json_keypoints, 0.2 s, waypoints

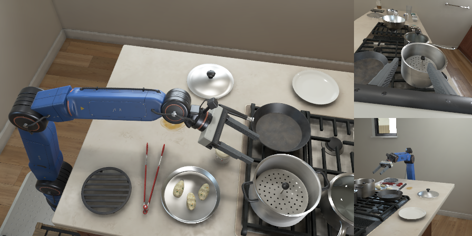R 282 -913 1132, -14 -90 -41, -99 15 1, 80. Camera -250 -787 2017, 56 12 -82, 19 -98 -1
{"arm": {"points": [298.8, -804.6, 1180.7, 331.2, -920.4, 1131.3, 232.2, -905.1, 1131.9]}}

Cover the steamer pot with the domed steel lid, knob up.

{"arm": {"points": [393.5, -757.2, 1178.1, 428.3, -872.7, 1127.2, 324.9, -856.9, 1128.2]}}
